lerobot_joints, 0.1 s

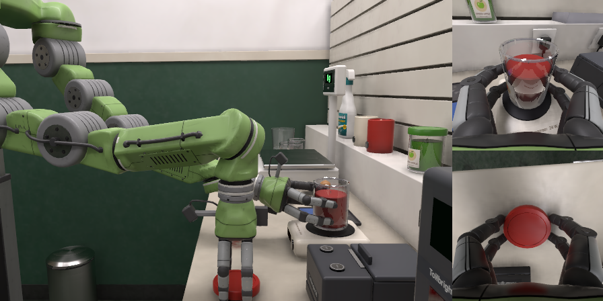R joints 14 21 48 29 138 122 36, 605 -331 15, 0 0 -100, 3 100 0, 70, tips 19 -44 146, 18 43 146, -18 43 146, -18 -45 146. L joints -31 48 -3 36 93 20 -10, 806 -149 92, 95 -23 -21, -23 -97 0, 65, tips 18 41 146, 18 -40 146, -18 -40 146, -18 41 146. Torso joints 756. Camera 606 -937 342, -3 99 -16, 100 2 -1
{"right_j1.pos": 14.0, "right_j2.pos": 21.2, "right_j3.pos": 48.4, "right_j4.pos": 28.8, "right_j5.pos": 137.8, "right_j6.pos": 121.7, "right_j7.pos": 35.7, "right_grip.pos": 56, "right_thumb_x.pos": 19.4, "right_thumb_y.pos": -43.5, "right_thumb_z.pos": 146.1, "right_index_x.pos": 18.4, "right_index_y.pos": 42.7, "right_index_z.pos": 146.2, "right_middle_x.pos": -18.4, "right_middle_y.pos": 42.8, "right_middle_z.pos": 146.2, "right_ring_x.pos": -18.4, "right_ring_y.pos": -44.9, "right_ring_z.pos": 146.4, "left_j1.pos": -30.8, "left_j2.pos": 47.7, "left_j3.pos": -3.1, "left_j4.pos": 35.5, "left_j5.pos": 93.1, "left_j6.pos": 19.8, "left_j7.pos": -9.9, "left_grip.pos": 52, "left_thumb_x.pos": 18.4, "left_thumb_y.pos": 41.3, "left_thumb_z.pos": 146.2, "left_index_x.pos": 18.4, "left_index_y.pos": -40.0, "left_index_z.pos": 146.4, "left_middle_x.pos": -18.4, "left_middle_y.pos": -40.4, "left_middle_z.pos": 146.2, "left_ring_x.pos": -18.4, "left_ring_y.pos": 40.9, "left_ring_z.pos": 146.4, "t1.pos": 756.3}

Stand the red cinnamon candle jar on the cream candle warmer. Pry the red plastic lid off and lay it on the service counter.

{"right_j1.pos": 14.0, "right_j2.pos": 20.9, "right_j3.pos": 48.6, "right_j4.pos": 29.0, "right_j5.pos": 137.8, "right_j6.pos": 121.8, "right_j7.pos": 35.7, "right_grip.pos": 58, "right_thumb_x.pos": 19.4, "right_thumb_y.pos": -45.5, "right_thumb_z.pos": 146.1, "right_index_x.pos": 18.4, "right_index_y.pos": 44.7, "right_index_z.pos": 146.2, "right_middle_x.pos": -18.4, "right_middle_y.pos": 44.8, "right_middle_z.pos": 146.2, "right_ring_x.pos": -18.4, "right_ring_y.pos": -46.8, "right_ring_z.pos": 146.4, "left_j1.pos": -30.8, "left_j2.pos": 48.9, "left_j3.pos": -5.4, "left_j4.pos": 35.7, "left_j5.pos": 89.8, "left_j6.pos": 19.5, "left_j7.pos": -5.9, "left_grip.pos": 40, "left_thumb_x.pos": 18.4, "left_thumb_y.pos": 7.0, "left_thumb_z.pos": 136.5, "left_index_x.pos": 18.4, "left_index_y.pos": 8.6, "left_index_z.pos": 128.7, "left_middle_x.pos": -18.4, "left_middle_y.pos": 8.1, "left_middle_z.pos": 128.5, "left_ring_x.pos": -18.4, "left_ring_y.pos": -7.5, "left_ring_z.pos": 128.1, "t1.pos": 756.4}
